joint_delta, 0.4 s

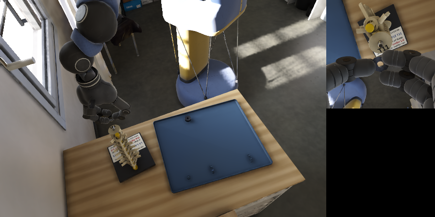R joints 5 140 -55 84 -47 54 -142, 295 -1019 343, 1 0 -100, -77 -64 0, 6, tips 0 -18 158, 15 11 160, -15 9 160. Torso joints 510. Base. Camera 742 -1153 935, -46 37 -81, 74 67 -11

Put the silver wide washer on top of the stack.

R501497501499502494502494t500503498i500497499m500498499 B500500500
